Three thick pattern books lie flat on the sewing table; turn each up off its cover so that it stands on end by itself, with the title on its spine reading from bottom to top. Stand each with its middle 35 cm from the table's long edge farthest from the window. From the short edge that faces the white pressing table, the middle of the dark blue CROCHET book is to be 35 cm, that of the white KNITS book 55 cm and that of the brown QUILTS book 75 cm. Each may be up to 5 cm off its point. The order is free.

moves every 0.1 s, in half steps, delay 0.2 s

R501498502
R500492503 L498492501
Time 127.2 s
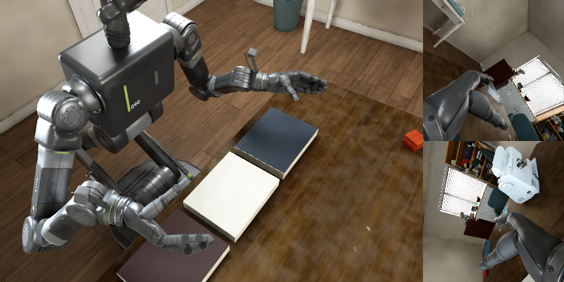C549 R485642328593485535538528412096t515488623i521606624m504606625r487607622l472604602e379700346 L565667441557492419418497443096t515512623i521394624m504394625r487393622l472396602e479720514

R497478502e492476499 L500478503e500484500
R497462502499500498500e483454500 L500462503499500498500e496464501
R497448502e484440502 L498448504e496452501
R498442504e490438497 L497444502e502450499
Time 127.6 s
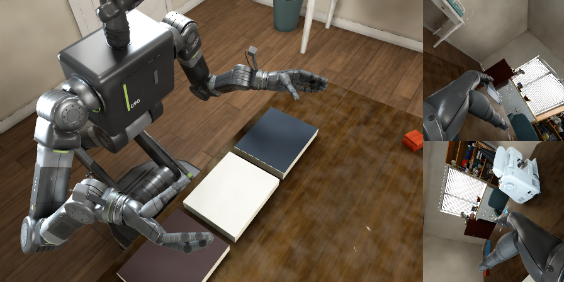C549 R485639328593485535538528412096t515488623i521606624m504606625r487607622l472604602e379699345 L565664441557492418418497443096t515512623i521394624m504394625r487393622l472396602e480719514

R500442503e493438497 L498444501e503452498
R503452500e493444500 L503452500e499452498
R502456499e492448503 L503456500e496454498
R500458500e494450505 L500458500e496454501
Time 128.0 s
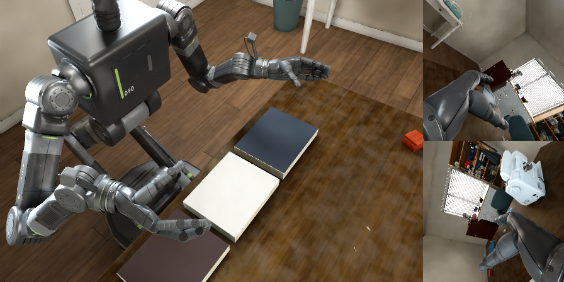C549 R484628329592485535538527412096t515488623i521606624m504606625r487607622l472604602e376686345 L564653442557491419418498443096t515512623i521394624m504394625r487393622l472396602e480709514

R500460500e494450505 L500460500e494454502
R503462500e494452505 L501462502e494454502
R503456500e494448502 L503458500e497454500
R502458499e493448500 L502458499e497454500
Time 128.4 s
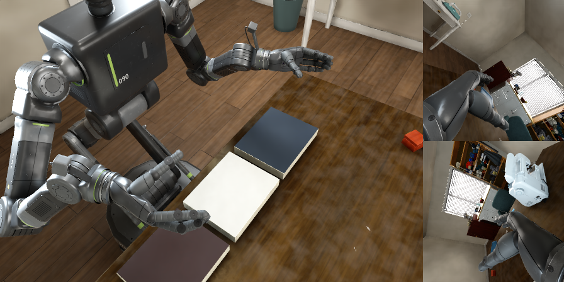C549 R484620329592485535538527412096t515488623i521606624m504606625r487607622l472604602e375676346 L564645442557491419418497443096t515512623i521394624m504394625r487393622l472396602e479700514

R502468499501500502500e489452505 L502468499501500502500e491456501
R502482499e489462508 L502482499e487464502
R503494500e492482503
R503500500e497496500
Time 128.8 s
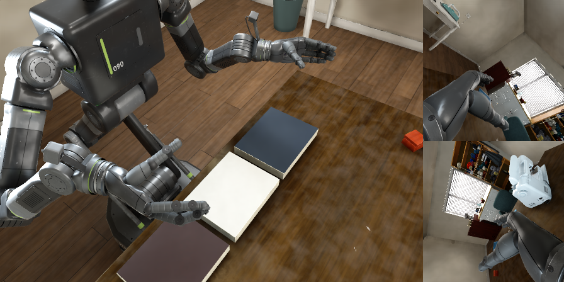C549 R485612328593485535538528412096t515488623i521606624m504606625r487607622l472604602e373666346 L565637441557492418418497443096t515512623i521394624m504394625r487393622l472396602e478690514

hold
hold
L501498502
Lt500498501i500502501m500502500r500502500l500501501
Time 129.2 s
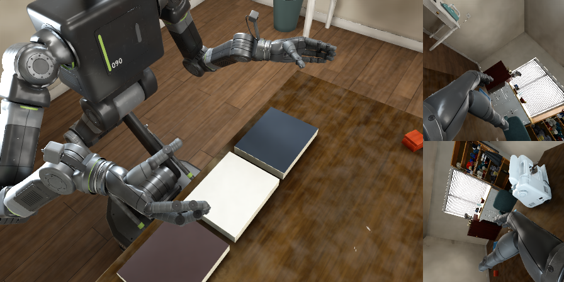C549 R485613328593485535538528412096t515488623i521606624m504606625r487607622l472604602e372663347 L565637441557492418418497443096t515512623i521394624m504394625r487393622l472396602e477688514

L502506499506508501500t500493501i500507501m500508500r500508500l500505503
L501514494513520501500t500489501i500511501m500512500r500512500l500508504
L501526492521530502500t500488500i500512500m500512500r500512500l501508504
L501532492526538501500t500495500i500504500m500505500r500505500l501507503
L502536489528542502500r500504500l500502501e565414614
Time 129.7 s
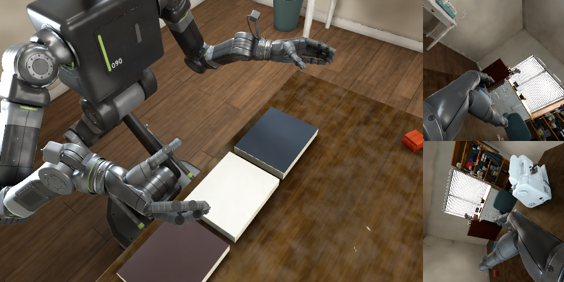C549 R485612328593485535538528412096t515488623i521606624m504606625r487607622l472604602e372663347 L564639440552496415415499448089t515505624i521402626m504401625r488401622l472400605e479686519

L501538487530542503500t500492501i500504500m500503500l500502501e572398606
L498540484530542503500t500497500i500501500m500502500e574388589
L500542483528544502500t500495500i500501500
L500544483530544501500t500502500i500499500
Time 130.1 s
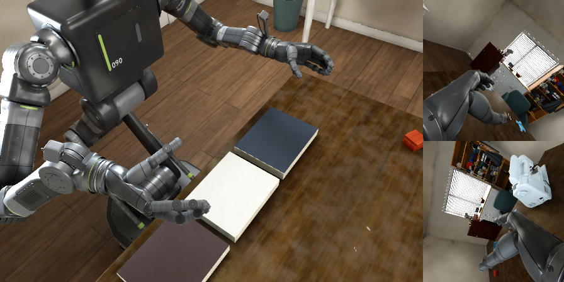C549 R485612329593485535538528412096t515488623i521606624m504606625r487607622l472604602e372663347 L564647438527513405404505473076t515498625i521407626m504407625r488408622l472406607e491671540

L500544483530542501500i500501500
L501540484527536503500
L501536487521530502500
L499532488520528500500
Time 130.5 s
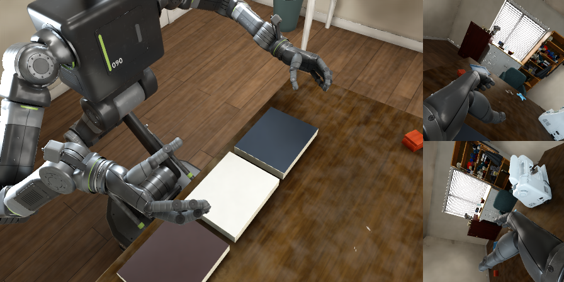C549 R485612329593485535538528412096t515488623i521606624m504606625r487607622l472604602e372663347 L562657434498533406400507505073t515496625i521409626m504409625r488409622l472407608e506647551

L497530490517524500500e538442485
L501522492513518501500e530456483
L499522491511516502500e526466481
L500520493513516501500e525470480
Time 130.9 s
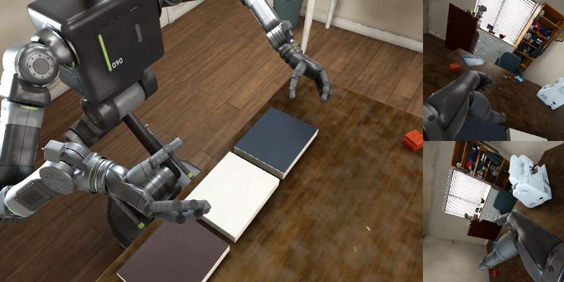C549 R485612329593485535538528412096t515488623i521606624m504606625r487607622l472604602e372663347 L562664432479546413403504525073t515497625i521409626m504409625r488409622l472407608e516631550

R499500498 L500524493513516501500e522476482
L500530490516520501500e520496476
L499542486518526502500e518520470
L494552482521532502500
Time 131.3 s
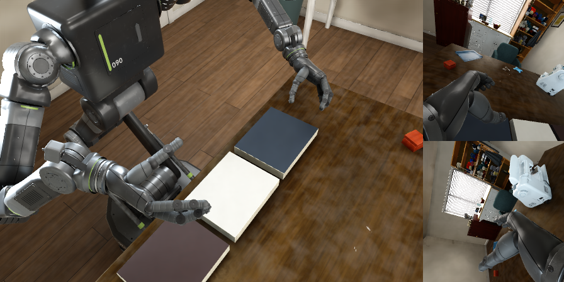C549 R485612329593485535538528412096t515488623i521606624m504606625r487607622l472604602e372663347 L561670431470552420407501536073t515497625i521409626m504409625r488409622l472407608e521625546

L495568479523536501500
L495578476526540501500
L495582479523536501500
L497570482519526499500
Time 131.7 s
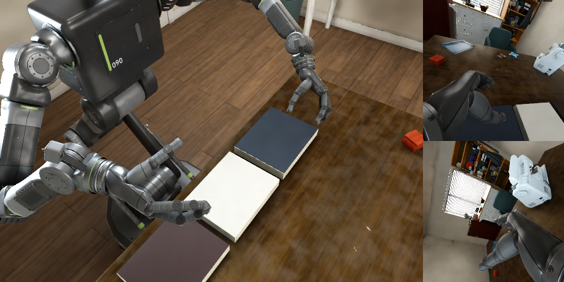C549 R485612328593485535538528412096t515488623i521606624m504606625r487607622l472604602e372663347 L561681428454562436416493554073t515497625i521409626m504409625r488409622l472407608e525631538

L497554490514518499500
L498536494509512499500
L499518498
hold
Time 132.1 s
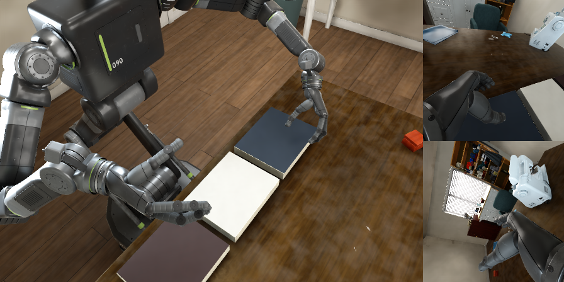C549 R485612328593485535538528412096t515488623i521606624m504606625r487607622l472604602e372663347 L559696425442569456429484568073t515497625i521409626m504409625r488409622l472407608e529639526

hold
hold
hold
hold
L500496500
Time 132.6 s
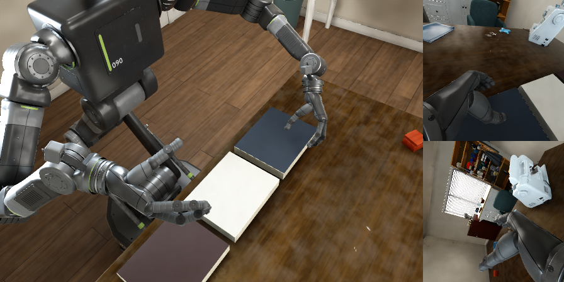C549 R485612328593485535538528412096t515488623i521606624m504606625r487607622l472604602e372663347 L559699425441570459430483570073t515497625i521409626m504409625r488409622l472407608e529640524

hold
L498496501
hold
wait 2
L496514495
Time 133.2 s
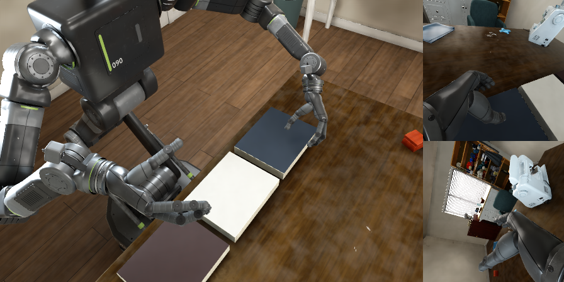C549 R485612328593485535538528412096t515488623i521606624m504606625r487607622l472604602e372663347 L559698425442570458430483570073t515497625i521409626m504409625r488409622l472407608e529640525

L495532489
L493550487
L493554493500498500500e497522482
L483544507
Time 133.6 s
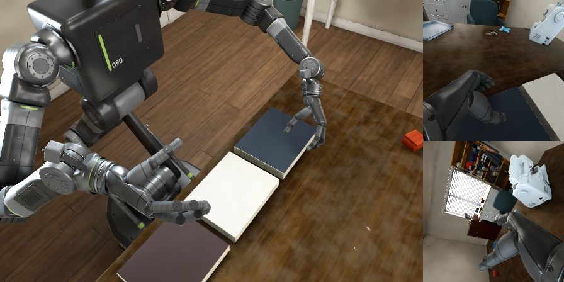C549 R485612328593485535538528412096t515488623i521606624m504606625r487607622l472604602e372663347 L559703424441570458430483570073t515497625i521409626m504409625r488409622l472407608e529642523

L474522519
L465508527500500500500
L459500529
L450500536m500501500
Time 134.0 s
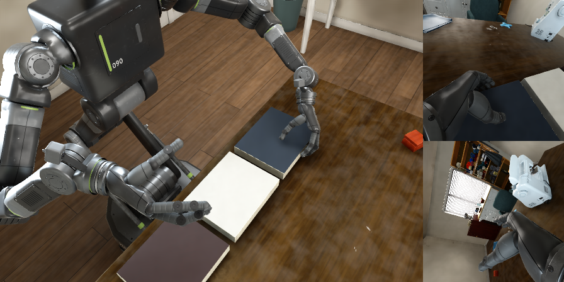C549 R485612328593485535538528412096t515488623i521606624m504606625r487607622l472604602e372663347 L555710425442570458430483569073t515497625i521409626m504409625r488409622l473407608e527645523

L443500544
L439500546m500502500
L441500545l500501500
L449498539
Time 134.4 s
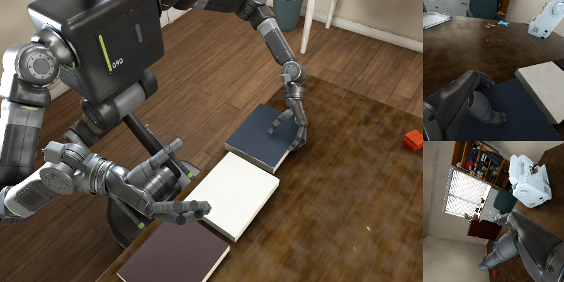C549 R485612328593485535538528412096t515488623i521606624m504606625r487607622l472604602e372663347 L546710433442570458430483569074t515497625i521408625m504408625r488408622l473407608e524642532

L459498532m500503500
L469500522i500502500l500501500
L481500514l500499500
L490500507
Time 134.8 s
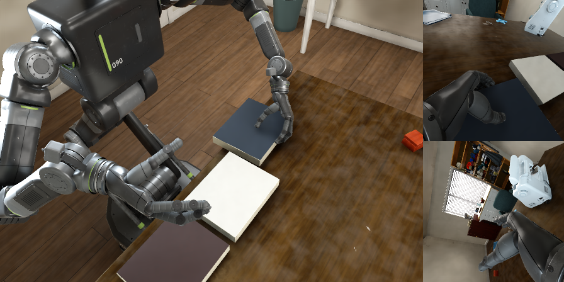C549 R485612328593485535538528412096t515488623i521606624m504606625r487607622l472604602e372663347 L536710440442570458430483569074t515497625i521408625m504408625r488408622l473408608e521638541

Lm500503500
L497498500
Ll500501500
hold
L497486502501498494500t500497500i500501500m500501500r500505500l499499500
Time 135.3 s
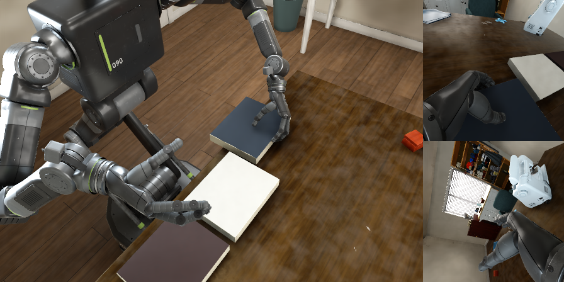C549 R485612328593485535538528412096t515488623i521606624m504606625r487607622l472604602e372663347 L534710441442570458430483569073t515497625i521409625m504409625r488408622l473407608e520637542

L496464501499492486500m500501500
L494452502498490480500m500501500r500501500l500499500
L488460504496490481500t500497500m500499500r500499500
L484472504496492484500t500491500i500506500m500503500r500501500
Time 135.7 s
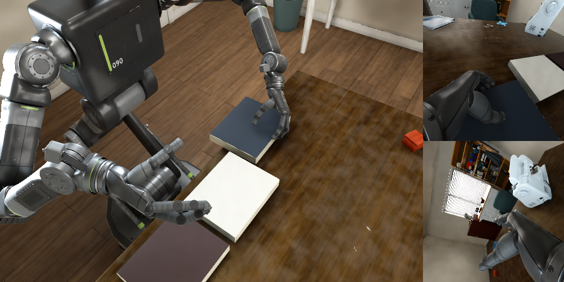C549 R485612328593485535538528412096t515488623i521606624m504606625r487607622l472604602e372663347 L534706441448573456427488567070t515495625i521410625m504409625r487411622l472406607e520634544

L484476502495494486500t501475498i499515500m500508500r500504500l500501500
L484478502495494486500t500501500i500502500m500502500r500502500l500502501
L484478502497494485500t500502500i500501500m500502500r500502500l500505502
L482480506498492484500t499513500i500495500
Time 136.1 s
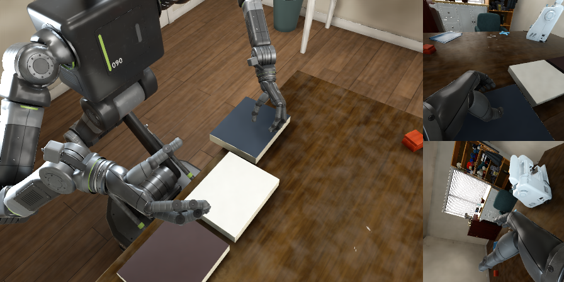C549 R485612329593485535538528412096t515488623i521606624m504606625r487607622l472604602e372663347 L532701442459577451422499563048t516479624i521419625m504414625r487413622l473407608e518629548

L476482508496490481500i500498500l500503501
L470484509496490478500l499500500e469512525
L467484512495490476500e470508524
L462484512494488475500l499498499
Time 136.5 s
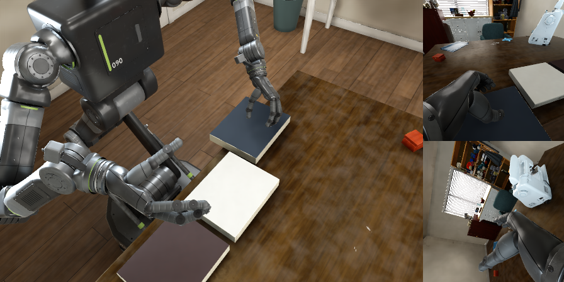C549 R485612328593485535538528412096t515488623i521606624m504606625r487607622l472604602e372663347 L528697443472580448419510558061t515491624i521415626m504414625r487414622l473412609e513630553

L448488517492484469500
L438488520492482461500
L433490523491480457500
L430496523492478454500
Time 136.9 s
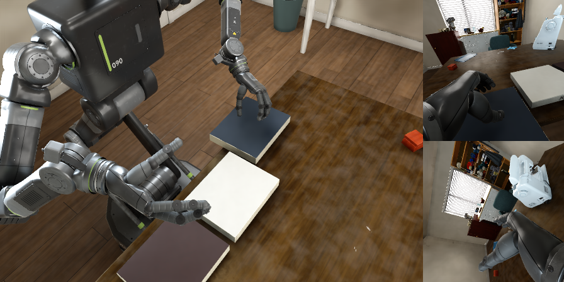C549 R485612328593485535538528412096t515488623i521606624m504606625r487607622l472604602e372663347 L520694446493582443418528550062t515492624i521415625m504414625r487414622l473413610e505633558

L432504522492478454500l500497499e381580516
L431508520492478454500e375574508
L431514520492480454500e377564497
L432520519492478454500l499497499e385558487
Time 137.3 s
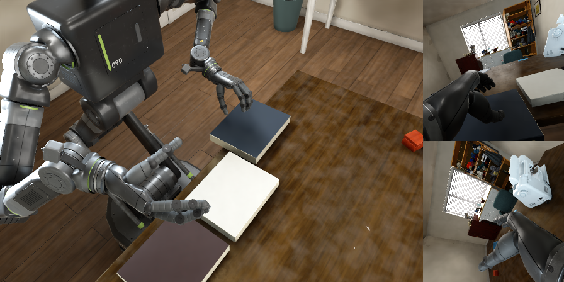C549 R485612329593485535538528412096t515488623i521606624m504606625r487607622l472604602e372663347 L507693451528575439425556535062t515492624i521415625m504414625r487414622l473413610e486647563

L437526516492480454500
L438530513492480454500
L444536511492480454500l499497499
L451542508492480454500
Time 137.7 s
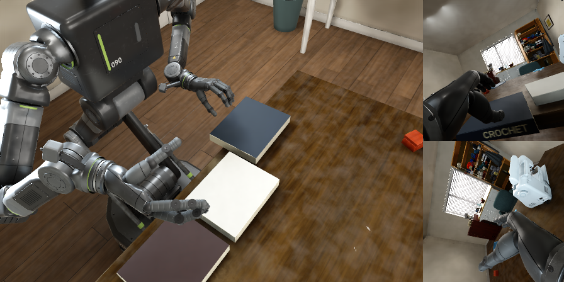C549 R485612329593485535538528412096t515488623i521606624m504606625r487607622l472604602e372663347 L495696455559557442443580520062t515492624i521415625m504414625r487414622l473413610e463659562

L462552505492480454500
L474562501492478454500
L488572497492478454500
L500574490492480459500
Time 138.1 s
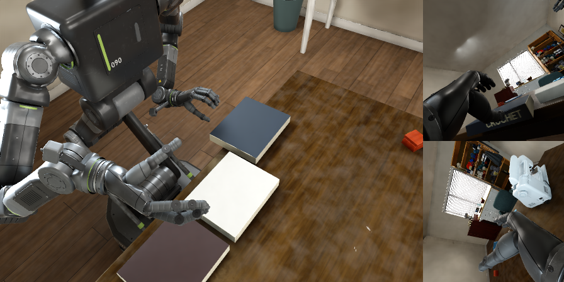C549 R485612328593485535538528412096t515488623i521606624m504606625r487607622l472604602e372663347 L487704458581530450470595508062t515492624i521415625m504414625r487414622l473413610e450670552

L512562486495484466500
L518542484497488475500
L515520489
L506508495500496497500
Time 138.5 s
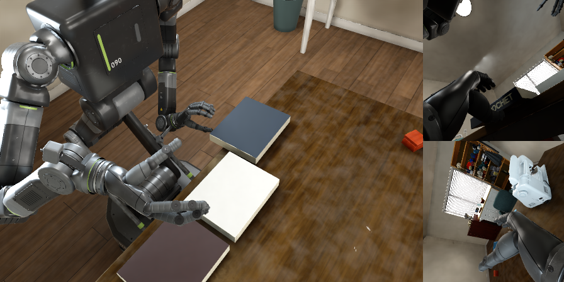C549 R485612328593485535538528412096t515488623i521606624m504606625r487607622l472604602e372663347 L487716457592503460497600500062t515492624i521415625m504414625r487414622l473413610e446683532

L503502500
hold
hold
hold
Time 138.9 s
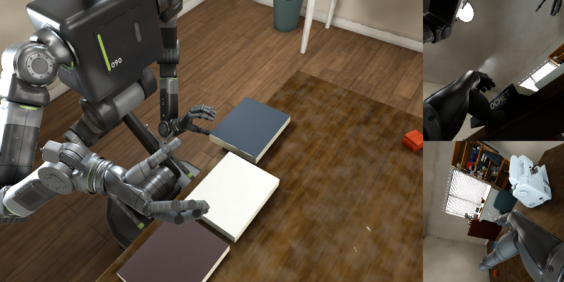C549 R485612328593485535538528412096t515488623i521606624m504606625r487607622l472604602e372663347 L488717456593499462500600500062t515492624i521415625m504414625r487414622l473413610e447686526

hold
L504502499
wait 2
L503500500
hold
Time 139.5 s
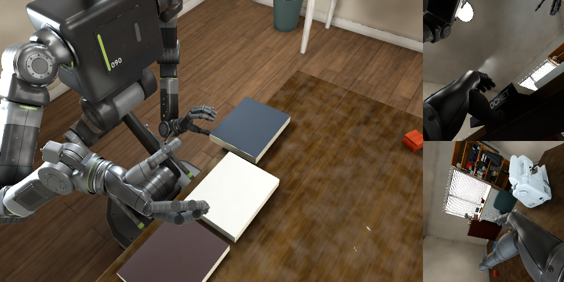C549 R485612328593485535538528412096t515488623i521606624m504606625r487607622l472604602e372663347 L488718456593500462500600500062t515492624i521415625m504414625r487414622l473413610e447686526

Lt500499500l500498499
L516500496t500495500i500505500m500505500r500505500l500501499
L538498488500502500500l499501499
L555498480t500495500m500505500r500505500l499500499
L558500478500502500500t500496500i500505500m500505500r500505500l499498499
L549500482t500496500i500505500m500505500r500505500l499497498
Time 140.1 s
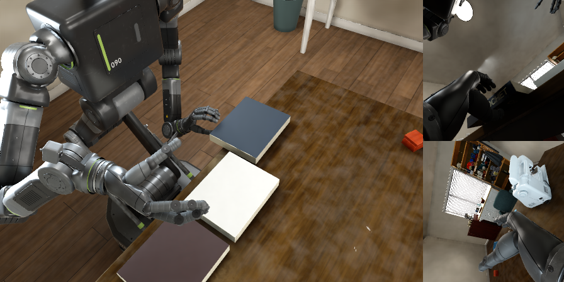C549 R485612328593485535538528412096t515488623i521606624m504606625r487607622l472604602e372663347 L493718454592500462500600500054t515488624i521419625m504418625r487418622l473417611e449686526

L535500487t500496500i500505500m500505500r500505500l499494498
L520500493t500496500i500505500m500505500r500505500l499492498
L510500497t500496500i500505500m500505500r500505500
Lt500496500i500505500m500505500r500505500
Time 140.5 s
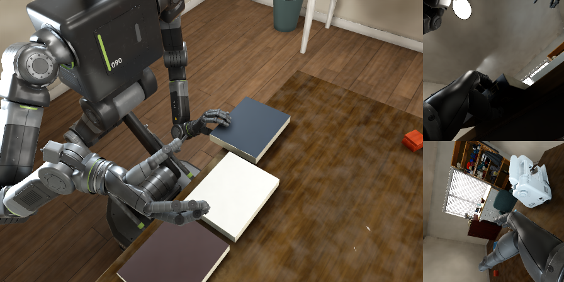C549 R485612328593485535538528412096t515488623i521606624m504606625r487607622l472604602e372663347 L501718451592500461500600500044t515483624i521424626m504424625r488424622l473416611e454687523

Lt500496500i500506500m500505500r500505500
Lt500496500i500500499m500500499r500505500
Lt500496500i500499500m500499500r500499500
Lt500496500r500499500
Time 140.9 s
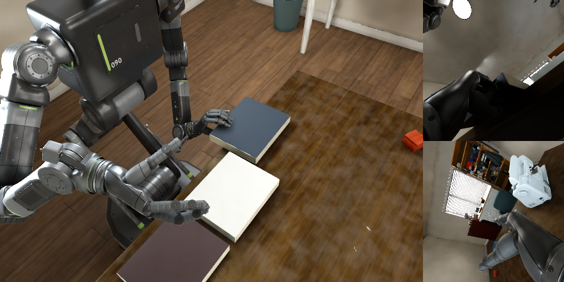C549 R485612328593485535538528412096t515488623i521606624m504606625r487607622l472604602e372663347 L502717451592499461501600500035t515478624i521429626m504429626r487429622l472410609e455687523

Lt500496500
Lt500496500
Lt500500499i500502500m500501500
Lt501483495i500512497m500506498r500504499
L503498500498500501500t503467486i499520494m500511496r500506498l500501500
L503492500495500504500t505458480i499525492m500514495r500507498l500502501e490498507
L502482503490500507500
